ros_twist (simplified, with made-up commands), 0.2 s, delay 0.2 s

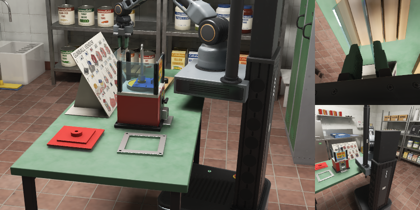R 595 -194 157, 0 0 -100, -99 -17 0, 22. Base. Camera -375 1892 718, 32 -87 -37, -94 -35 2

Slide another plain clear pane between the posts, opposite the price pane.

twist: {linear: {x: 0.001, y: 0.000, z: -0.088}, angular: {x: 0.00, y: 0.00, z: 0.00}}
gripper: {position: 0.022}
cmd_vel: {linear: {x: 0.000, y: 0.000}, angular: {z: 0.00}}
